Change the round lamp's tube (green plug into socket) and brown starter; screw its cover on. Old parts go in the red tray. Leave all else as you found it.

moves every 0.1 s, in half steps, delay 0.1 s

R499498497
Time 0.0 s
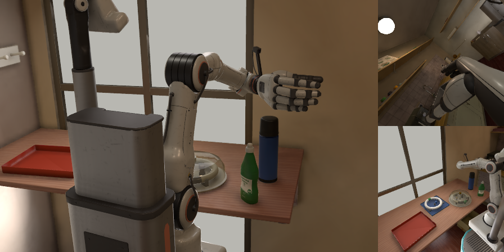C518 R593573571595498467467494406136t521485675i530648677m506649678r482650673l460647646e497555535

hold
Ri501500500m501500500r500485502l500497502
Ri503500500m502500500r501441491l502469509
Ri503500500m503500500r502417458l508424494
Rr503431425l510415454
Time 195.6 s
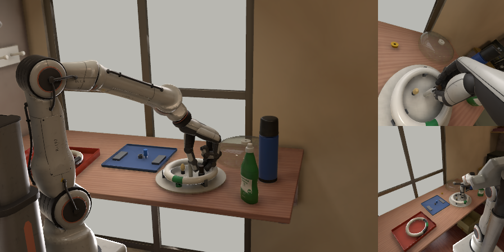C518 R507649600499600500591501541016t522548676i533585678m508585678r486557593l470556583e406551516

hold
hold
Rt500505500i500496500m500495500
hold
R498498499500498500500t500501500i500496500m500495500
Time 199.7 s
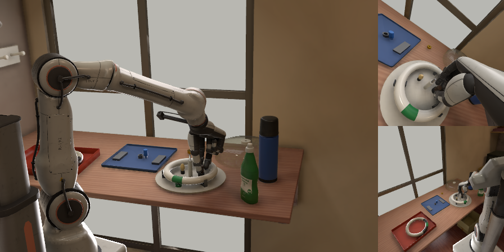C518 R507649600499600500548501588015t522547676i534586678m509582678r486561580l469559572e411551520

R498498499499542497500
R498498499499540497500
R498500499499540497500r501500500l499500500
R500500500499540497500
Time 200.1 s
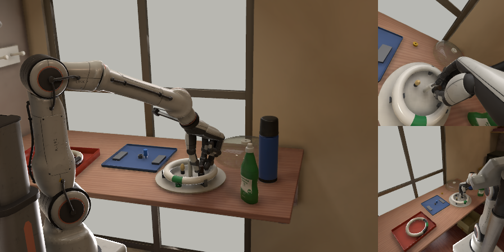C518 R506649600499600500573501569014t522548676i534586678m509582678r486561580l468559572e407551517

R500500500499540497500
R500498500496540498500m500499500r499500500l501500500
R500498500496538498500m500503500r499497503l501500502
R502498501499524497500r499497506
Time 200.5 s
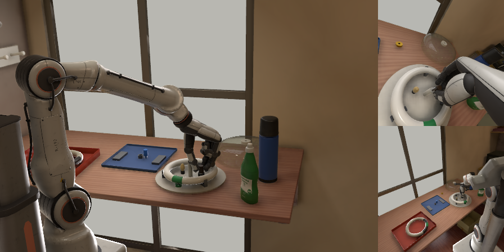C518 R506649600499600500590501544014t522548676i534586678m509582678r486560580l468559572e406551516

Rm500503500l501497507
Rl501499505
Rm500501500r500500503
Ri500497500m500498500r500499508l501499507
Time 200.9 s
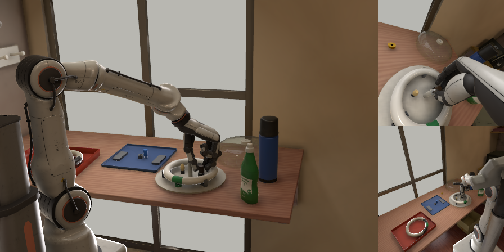C518 R507649600500600500591500541016t522548677i534586678m509585678r486558586l469558578e406551516

Ri500494500m500495500
hold
Ri499494500m500495500
R499500497500498500500i499498500m500495500
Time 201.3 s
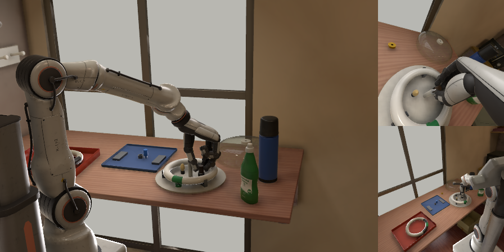C518 R507649600500600500591500541011t522548677i534580679m509580678r486557594l469556585e406551516

Rm500495500
R499500497500496500500t500504499i499496498m500498499
R498500499499484502500t501511497i499491497m500496497r500500497l501500497
R498500499499470502500t501518494i498488496m499493495r500500496l501501496
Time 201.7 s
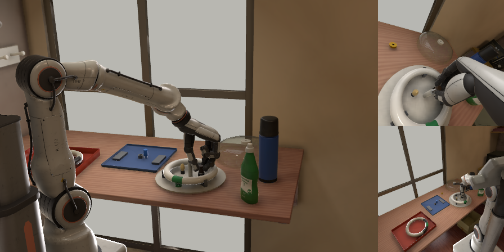C518 R507649600500600499588501547008t522549676i534580679m509578678r486557593l469556584e406551516

R499500497502462501500t501519494i498487496m499491495r500500496
R499498497502460501500i497488496r500500496l501501496
R499498497502460501500r500500496
R499500497502460501500m500493497r500501496l501501497
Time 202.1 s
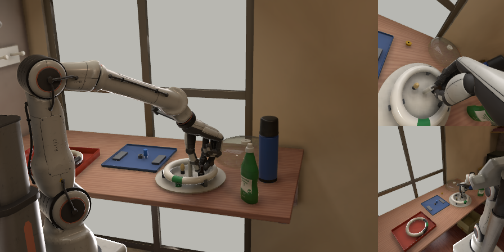C518 R507649600500600499571501570006t521551676i534579679m508576677r486557587l470557579e407551517

R499498497502460501500i497487495r500501496l500501497
R499498497501460503500
R499498497501456503500r500501496l500501497
R499498497504450502500
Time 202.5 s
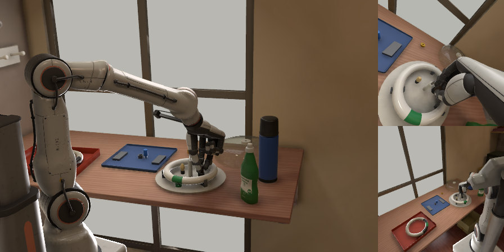C518 R507649600500600499546501589006t521551676i535579679m509577677r486558583l469558575e411551519

R499498497504444502500r499501497l500501497
R499496497501436503500
R501496498501428503500r499502498
R501496498501426503500
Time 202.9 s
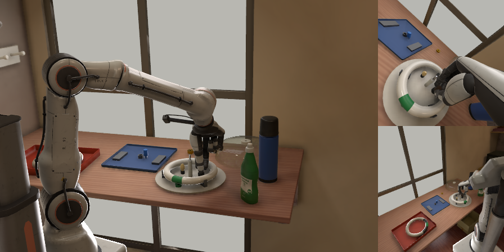C518 R507649600501600500501500600006t521551676i535579679m509576677r485559580l469559573e423552525

R501496498501454503500
hold
hold
R498498499500500500500
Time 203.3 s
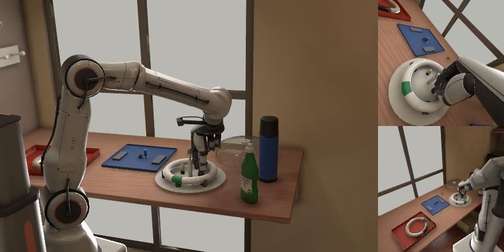C518 R507649600500600500480500598006t521551676i535579679m509576677r485560580l469559573e429554527

hold
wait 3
Rt501510497i498493497m500496498
R499496497499502502500t500501500i500499500m500499500
Rt500499500i500501500m500501500
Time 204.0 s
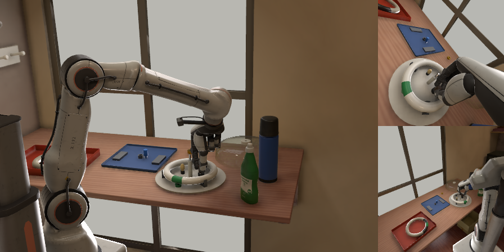C518 R507649600500600500480500598006t521550676i535579679m509577677r485560580l469559573e429554527

R497498497500508500500t500498500i500501500m500501500
R497498497500534500500i499502499m500502499
R494498498498564499500t500497500i500502500m500502500r501500500l499500500
R494498498499570497500t500498500i500503500m500503500
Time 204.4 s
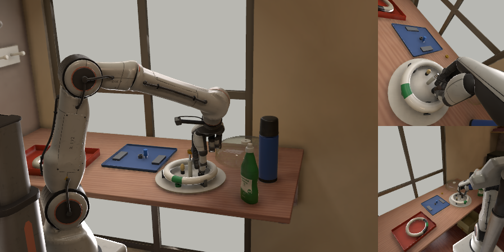C518 R507649599499600500498500600011t521548676i535582679m509580678r485560580l469559573e422552524

R496498498499564497500t501500500i500502500
R498500499499560497500t500502500m500501499
R498500499499552497500r499500500l501500500
R498500499499544497500m500499499
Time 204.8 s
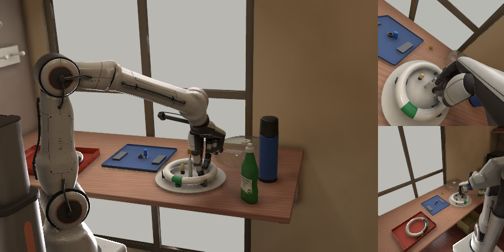C518 R506649599498600499545501589014t521548676i535584679m509583677r486560580l468559572e411551519

R498500499499540497500m500499500
R498498499499540497500
R498498499499540497500m500499500
R499498502499540497500
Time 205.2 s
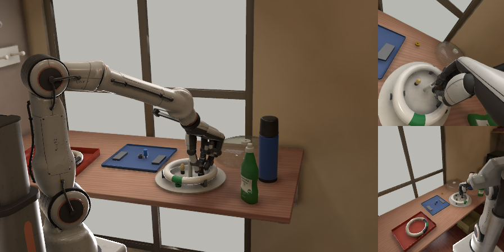C518 R506649599498600500570501572014t521548676i535584679m509582677r486560580l468560573e407551516

R499500502497540497500
R500498500497540497500
R500498500499538497500
R500498500498524499500
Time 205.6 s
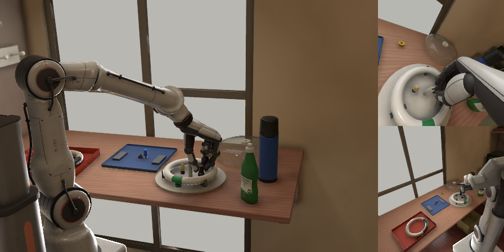C518 R506649599499600500588501547013t521548676i535584679m509582677r486560580l468560573e406551515

R500500500498508499500i500502500m500503500r500500504l501499502
Rr500500505l502496504
Rt500499500i499501500r500499505l502497504
Rt500501501i499496500m500499501r500497511l501498510
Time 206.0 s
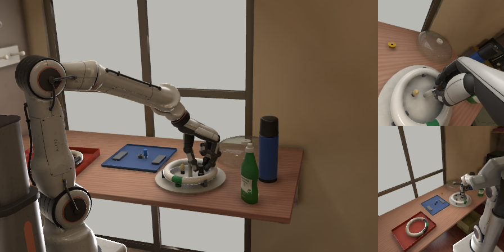C518 R506649600500600500591500541015t521548676i535586679m509584677r486560584l469557576e406551516

Rt500504501i499493500m500497501
Rt500505500i500493499m500496500
Rt500501500i500498500m500495500
R499498497500498500500t500501499i500499499m500495500
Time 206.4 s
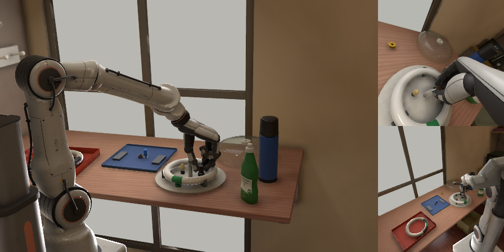C518 R506649600500600500591500541010t521550677i534581679m509581678r486557594l469556585e406551516

Rm500499500
R500500500500496500500t501510497i499493498m500498498r500500499l501500499
R498500499500484500500t501517495i498489497m500495496r500500496l501500496
R498498499502470501500t502522493i497487496m500492496
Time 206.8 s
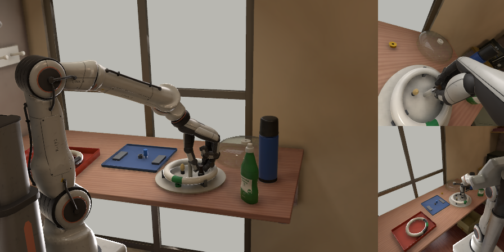C518 R506649600500600499590501544008t521551677i534581679m509579678r486557593l470556584e406551515

R498498499502462501500r500500496l501501496
R500498500502460501500r500500496l501501496
R500498500501460503500m499492496r500501496
R498498499501460503500r500501496l500501497
